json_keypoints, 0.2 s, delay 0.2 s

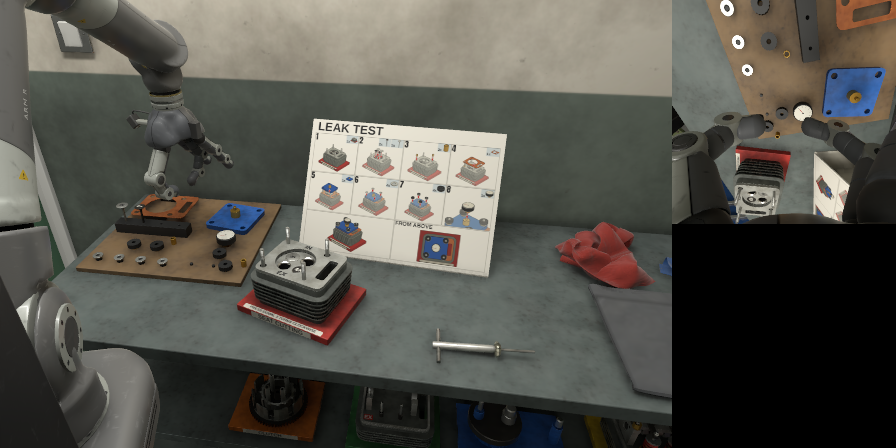R 611 -97 167, -1 0 -100, 85 -53 -1, 38, tips 0 -32 158, 30 125 157, 0 29 160, -30 125 157. Base. Camera -328 -270 622, 85 -14 -52, -16 -99 0
{"arm": {"points": [612.1, -97.0, 287.2, 586.8, -81.7, 167.3, 635.6, -112.5, 167.0], "thumb": [0.0, -31.8, 157.9], "index": [30.3, 124.9, 156.8], "middle": [0.0, 29.3, 160.2], "ring": [-30.3, 124.6, 156.8]}, "base": [0.0, 0.0, 0.000]}

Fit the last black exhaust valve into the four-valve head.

{"arm": {"points": [684.1, -12.2, 253.9, 659.5, 3.5, 134.0, 708.8, -27.6, 133.9], "thumb": [0.0, -31.7, 157.9], "index": [30.3, 124.3, 156.7], "middle": [0.0, 28.7, 160.2], "ring": [-30.3, 123.9, 157.4]}}
